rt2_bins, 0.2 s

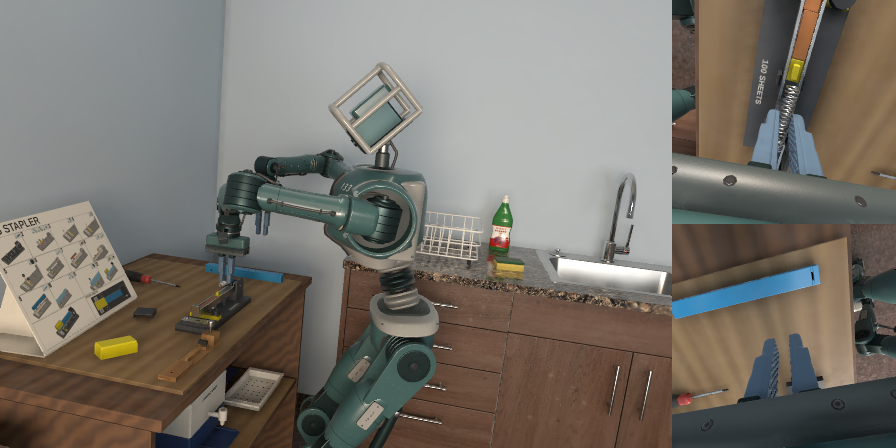R 356 -300 181, 1 0 -100, -96 27 -1, 13. L 426 -25 99, 0 0 -100, 97 -25 0, 11. Base. Camera 218 1540 577, -5 -98 -19, -100 4 9

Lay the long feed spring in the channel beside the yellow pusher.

0 128 128 128 128 128 128 225 127 126 121 129 128 127 255 128 128 128
